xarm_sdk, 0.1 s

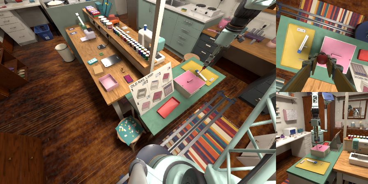R 864 56 1072, 0 0 -100, -96 28 0, 31. Base. Camera 41 245 1565, 48 27 -83, 50 -87 0
arm.set_servo_cartesian([863.7, 56.5, 1071.5, 180.0, -0.1, -106.0])
arm.set_gripper_position(151)
base.move(0.0, 0.0, 0.0)

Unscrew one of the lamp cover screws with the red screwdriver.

arm.set_servo_cartesian([865.2, 57.0, 1069.4, 180.0, -0.1, -90.0])
arm.set_gripper_position(0)
